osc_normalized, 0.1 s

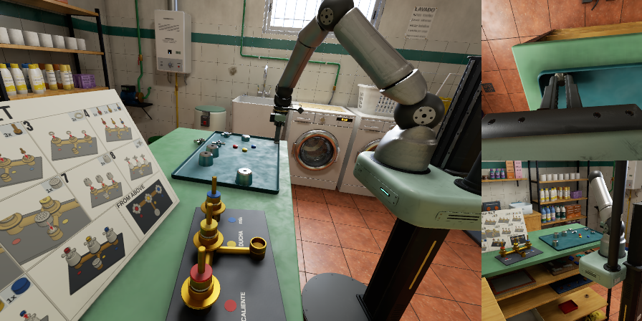R 360 -382 899, 0 0 -100, 18 98 0, 11. Base. Camera 578 654 1210, -5 -92 -39, -100 2 8

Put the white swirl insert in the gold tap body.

[0.003, 0.012, 0.041, 0.000, 0.000, 0.000, 1.00, 0.000, 0.000, 0.000]
